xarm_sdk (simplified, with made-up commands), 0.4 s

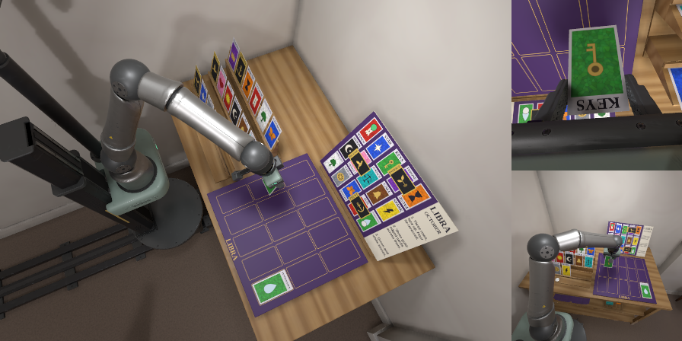R 505 -299 970, 33 0 -94, 1 100 0, 67. Camera 301 -595 1860, 16 35 -92, 91 -41 0
arm.set_servo_cartesian([504.7, -299.3, 970.2, 179.8, 19.4, 179.2])
arm.set_gripper_position(517)

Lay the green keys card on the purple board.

arm.set_servo_cartesian([553.1, -383.6, 943.5, 180.1, 18.8, 179.3])
arm.set_gripper_position(503)
